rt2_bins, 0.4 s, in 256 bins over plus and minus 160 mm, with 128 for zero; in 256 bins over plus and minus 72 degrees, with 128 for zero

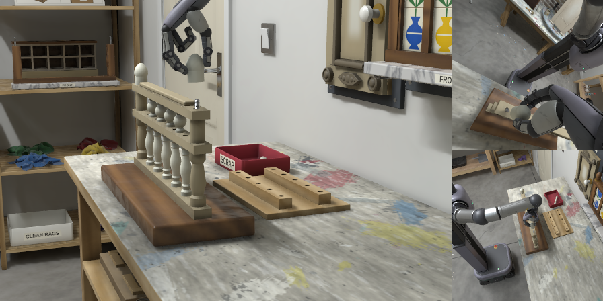R 507 -344 280, 28 -12 -95, -87 38 -31, 22, tips 13 22 104, 20 56 105, 6 56 106, -8 35 47. Base. Camera 162 -1399 364, 35 92 -20, 94 -35 0

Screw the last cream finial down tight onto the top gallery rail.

0 128 124 116 131 130 128 231 128 128 128 128 128 128 128 128 128 128 128 128 128 128 128
